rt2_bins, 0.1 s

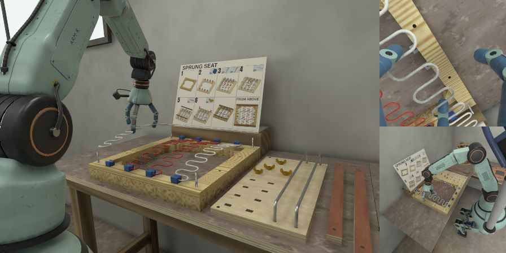R 450 238 129, 1 22 -98, 87 48 11, 107, tips 0 -66 147, 48 28 147, -54 32 146. Base. Camera -200 -458 283, 81 56 -18, 56 -83 -4

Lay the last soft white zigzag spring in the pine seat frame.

0 129 119 122 128 128 128 91 128 128 128 128 128 128 128 128 128 128 128 128
